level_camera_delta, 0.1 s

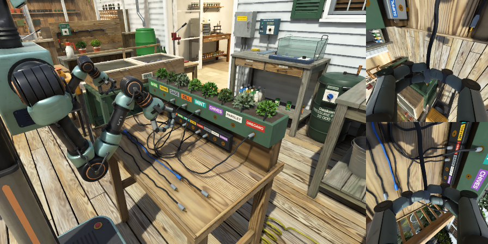R -65 426 780, 53 82 23, 59 -55 60, 5, tips 0 -12 130, 12 8 131, -12 11 132. L -450 426 1242, 28 81 51, -65 55 -53, 5, tips 0 12 130, 12 -8 131, -12 -10 131. Base. Camera 629, -1 47 89, 100 3 0

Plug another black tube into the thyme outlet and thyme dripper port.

R504500506499497500495t500525480i500480486m500477484 L506500501500502501495t500482487i500515490m500517490 B500500500
